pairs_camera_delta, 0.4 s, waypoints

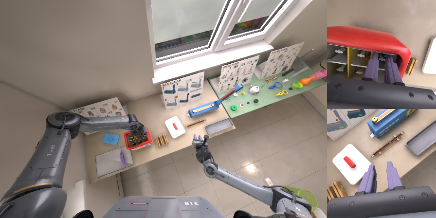R 261 216 846, 11 -31 95, 99 16 -6, 26. L -170 191 879, -2 31 95, 94 -31 12, 18. Base. Head 0 69. Camera 1074, 0 -36 -93

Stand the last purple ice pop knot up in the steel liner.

L: position x=-7 y=-18 z=-44 rotation rx=+0.5 ry=-0.4 rz=+0.2 | base forward=+0 left=+0 turn_left=+0.0
